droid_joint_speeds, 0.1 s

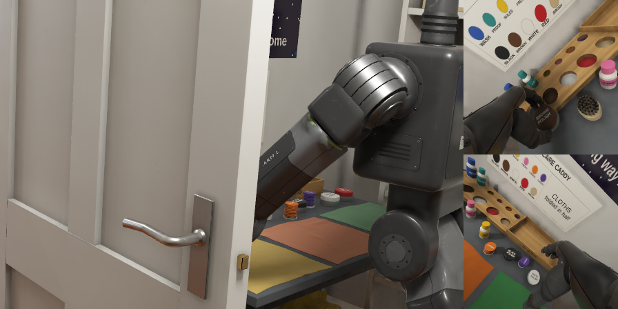R joints 28 101 -39 125 67 -44 42, 372 -410 188, 0 0 -100, 100 0 0, 96, tips 15 -12 123, 21 106 124, 4 106 125, -13 107 122, -28 104 102. L joints 38 12 -38 92 18 -80 24, 537 58 72, 0 1 -100, -96 27 0, 45, tips 15 -16 124, 24 -78 125, 6 -75 125, -10 -43 56, -22 -42 51. Torso joints 350. Base. Camera -520 1343 537, 57 -80 -20, -80 -59 8

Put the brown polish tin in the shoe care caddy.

[0.00, 0.00, 0.00, 0.00, 0.01, 0.00, -0.01, 0.00, 0.000, 0.000, 0.000, 0.000, 0.000, 0.000, 0.000, 0.000, 0.000, 0.000, 0.000, 0.000, 0.000, 0.000, 0.000, 0.34, -0.24, -0.05, -0.67, 0.18, 0.30, -0.18, 0.68, 0.000, 0.000, 0.000, 0.000, 0.000, 0.000, 0.000, 0.000, 0.000, 0.000, 0.000, 0.000, 0.000, 0.000, 0.000, -0.002, 0.000, 0.000, 0.00]
